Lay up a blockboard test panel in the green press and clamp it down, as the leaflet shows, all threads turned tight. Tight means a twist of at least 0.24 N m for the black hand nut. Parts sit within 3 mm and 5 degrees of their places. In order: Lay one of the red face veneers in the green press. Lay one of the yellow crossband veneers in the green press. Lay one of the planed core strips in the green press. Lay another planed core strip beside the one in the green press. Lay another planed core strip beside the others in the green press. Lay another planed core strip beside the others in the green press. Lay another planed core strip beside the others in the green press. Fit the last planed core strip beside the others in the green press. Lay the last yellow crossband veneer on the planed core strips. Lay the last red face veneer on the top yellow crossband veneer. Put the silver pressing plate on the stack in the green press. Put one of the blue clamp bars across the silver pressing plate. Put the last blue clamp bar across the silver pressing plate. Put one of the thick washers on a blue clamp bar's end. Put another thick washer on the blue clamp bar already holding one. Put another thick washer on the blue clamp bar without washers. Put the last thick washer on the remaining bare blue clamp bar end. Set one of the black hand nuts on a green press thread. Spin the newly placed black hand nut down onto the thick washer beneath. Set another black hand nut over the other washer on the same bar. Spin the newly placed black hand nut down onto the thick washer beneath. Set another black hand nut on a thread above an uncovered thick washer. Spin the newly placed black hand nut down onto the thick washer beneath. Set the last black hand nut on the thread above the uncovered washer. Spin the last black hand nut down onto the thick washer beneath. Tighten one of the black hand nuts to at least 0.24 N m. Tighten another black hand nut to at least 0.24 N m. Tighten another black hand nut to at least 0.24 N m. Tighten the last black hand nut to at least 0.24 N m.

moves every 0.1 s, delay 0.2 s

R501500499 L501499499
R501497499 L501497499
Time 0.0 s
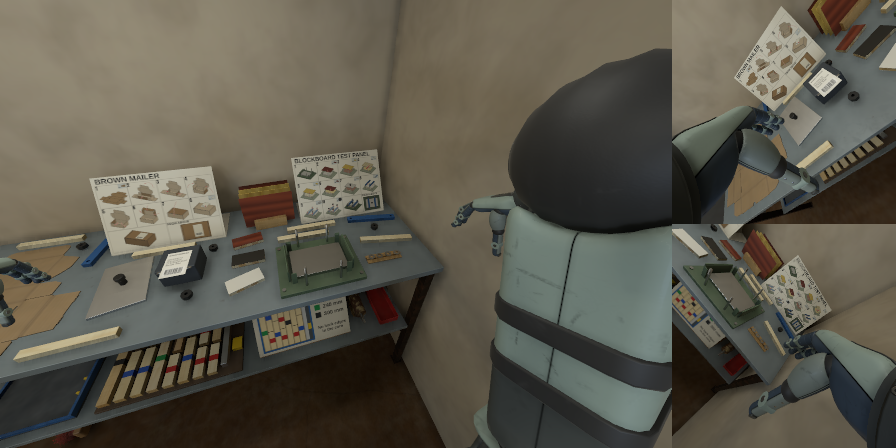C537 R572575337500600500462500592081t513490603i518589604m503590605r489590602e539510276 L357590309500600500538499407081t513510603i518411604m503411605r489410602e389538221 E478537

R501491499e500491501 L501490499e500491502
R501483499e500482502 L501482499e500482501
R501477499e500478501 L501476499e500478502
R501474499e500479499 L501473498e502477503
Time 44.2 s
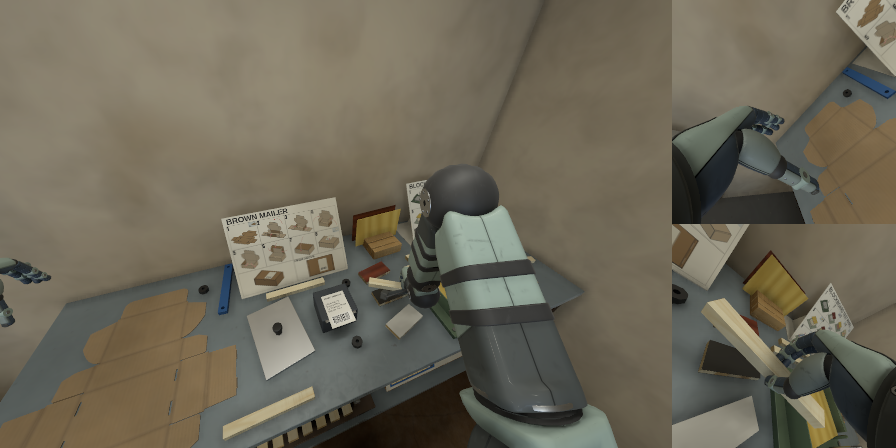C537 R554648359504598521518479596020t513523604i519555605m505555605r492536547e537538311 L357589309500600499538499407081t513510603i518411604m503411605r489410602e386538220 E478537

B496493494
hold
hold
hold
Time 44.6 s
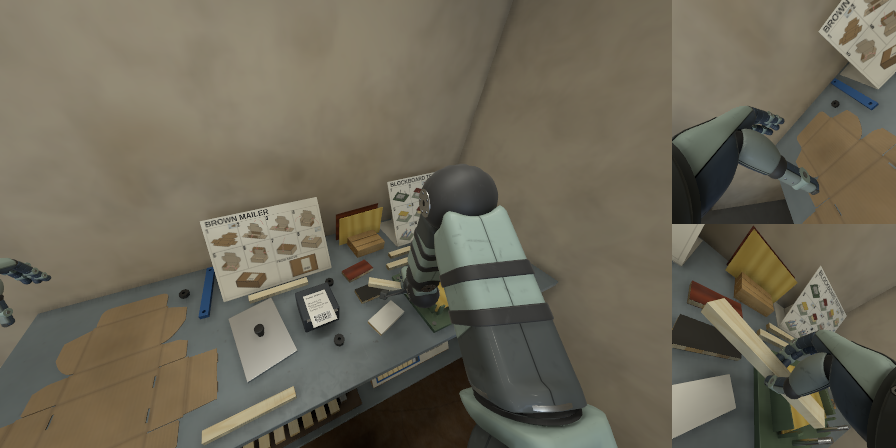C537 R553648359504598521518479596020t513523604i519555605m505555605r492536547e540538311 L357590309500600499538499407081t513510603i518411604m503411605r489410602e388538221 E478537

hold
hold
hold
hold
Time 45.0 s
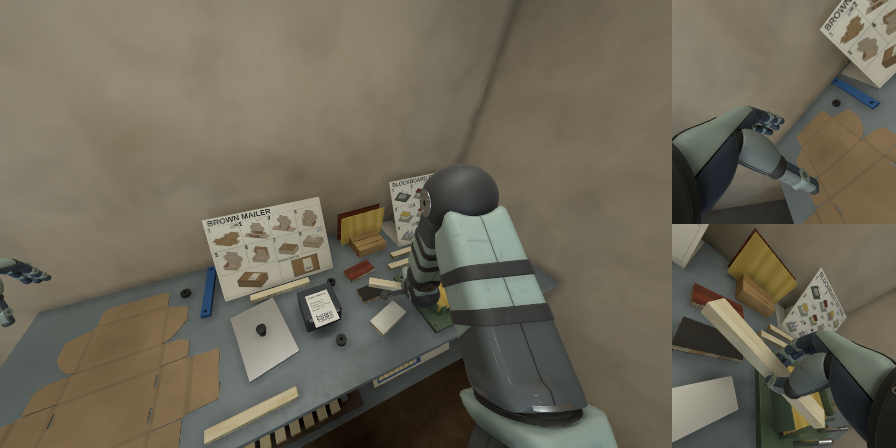C537 R554648359505598521518479596020t513523604i519555605m505555605r492536547e542538311 L358590309500600499538499407081t513510603i518411604m503411605r489410602e389538221 E478537

hold
hold
R503493499500499500500
R509488499500497500500
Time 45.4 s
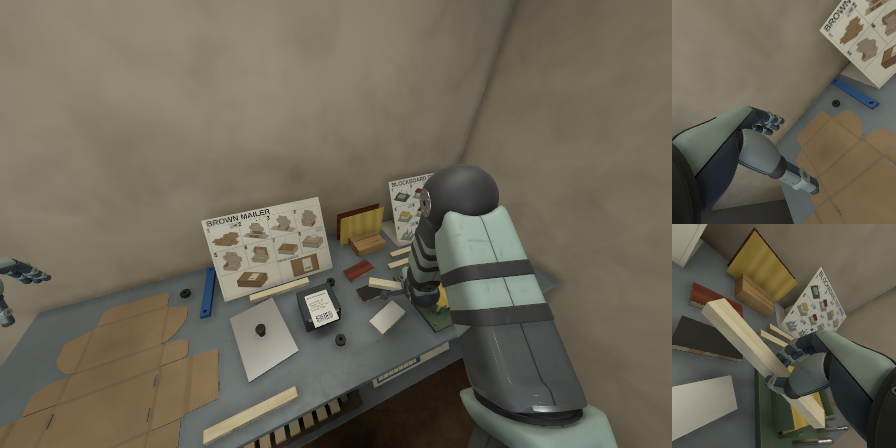C537 R554648359504598521518479596020t513523604i519555605m505555605r492536547e541538311 L358590309500600499538499407081t513510603i518411604m503411605r489410602e389538221 E478537

R523488500500493501500
R536491502500490501500t501521493i499489497m500491497
R546497503500487501500
R550503503500484501500
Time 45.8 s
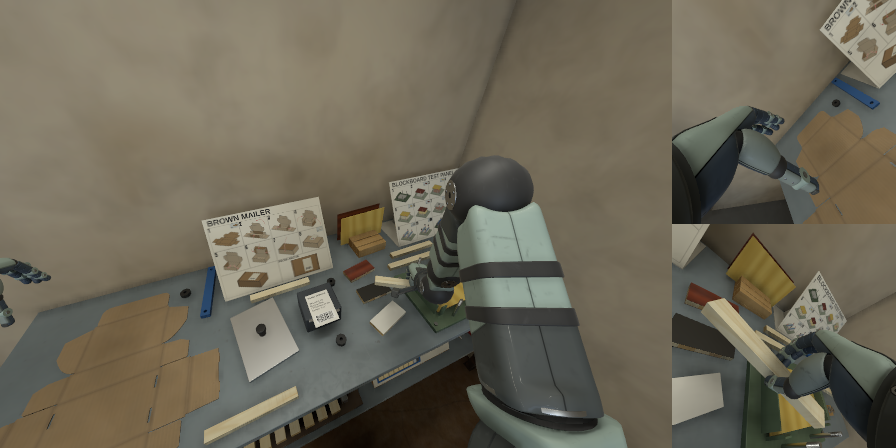C537 R561644359503598521511479597020t513523604i519555605m505555605r492536547e549534309 L358590309501600499538499407081t513510603i518411604m503411605r489410602e390538221 E478537

R551506504500482500500
R551506504500482500500
R550506503500483500500
R548506502500484500500
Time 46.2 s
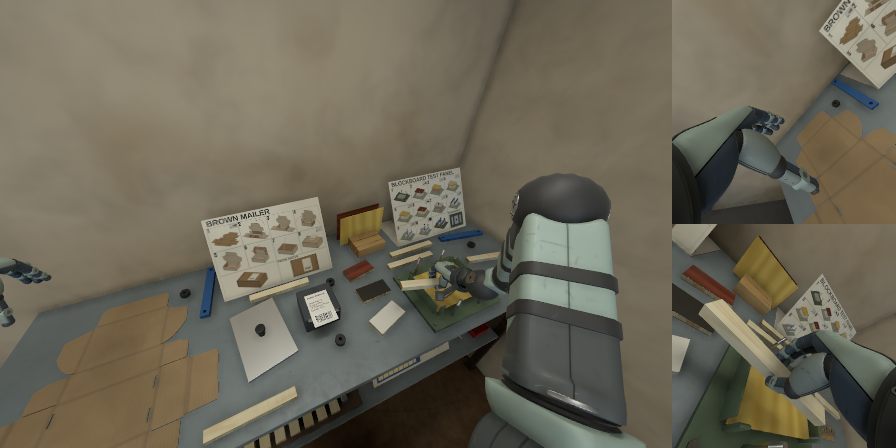C537 R582645362498598520488480597020t512523604i519556605m506556605r492536547e572540307 L357590309500600499538499407081t513510603i518411604m503411605r489410602e388538221 E478537

R545506502500486500500
R540505501501489500500
R529503501501493500500
R517502501500497500500
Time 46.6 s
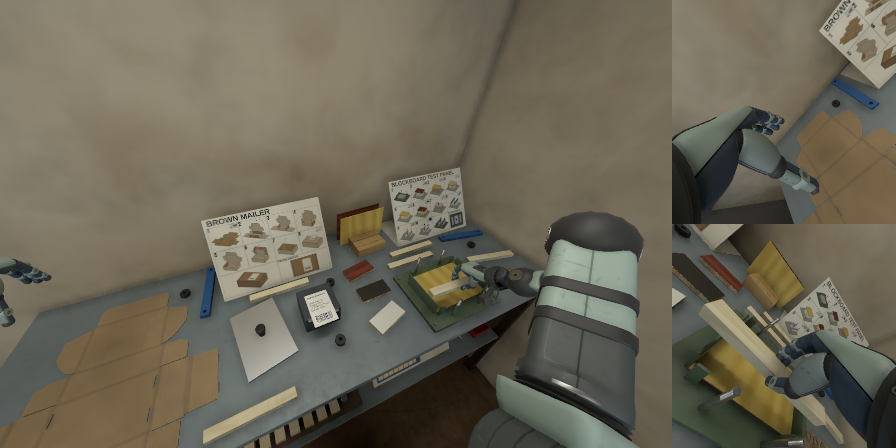C537 R603648363493598519466480592020t512523604i519556605m506556605r492536547e589552305 L357590309500600499538499407081t513510603i518411604m503411605r489410602e389538221 E478537

R508500500500499500500
R504499499
hold
hold
